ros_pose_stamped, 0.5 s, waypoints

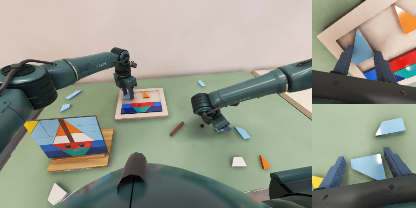R 378 -347 27, 8 -70 -71, -99 -11 0, 73. L 600 67 39, -1 0 -100, -74 -68 0, 41. Base. Head -8 46. Camera 109 -11 460, 69 -10 -72, -14 -99 0
right_pose: {position: {x: 0.3783, y: -0.3470, z: 0.0267}, orientation: {x: 0.689, y: -0.615, z: 0.286, w: 0.255}}
right_gripper: {position: 0.0729}
left_pose: {position: {x: 0.5998, y: 0.0669, z: 0.0387}, orientation: {x: 0.916, y: -0.402, z: -0.002, w: 0.002}}
left_gripper: {position: 0.0405}
base: {forward: 0.0000, left: 0.0000, turn_left: 0.000}
head: {pan: -0.141, tilt: 0.800}

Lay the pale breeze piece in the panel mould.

right_pose: {position: {x: 0.3783, y: -0.3472, z: 0.0205}, orientation: {x: 0.689, y: -0.615, z: 0.286, w: 0.255}}
right_gripper: {position: 0.0519}
left_pose: {position: {x: 0.6002, y: 0.0676, z: 0.0346}, orientation: {x: 0.914, y: -0.406, z: -0.002, w: 0.001}}
left_gripper: {position: 0.0555}
base: {forward: -0.0001, left: 0.0000, turn_left: 0.000}
